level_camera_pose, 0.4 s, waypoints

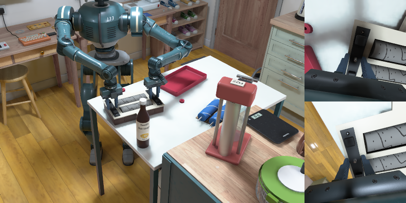R -200 1035 1431, 0 100 -1, 90 0 43, 35. L 28 1035 1540, 0 100 0, -90 0 -44, 35. Base. Camera 1099, 1 57 82, 100 -2 0
R450759608500600499590500543035 L507759635500600500410500456035 B500500500

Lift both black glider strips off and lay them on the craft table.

R450758608500600500590500543000 L507758635500600500410500456000
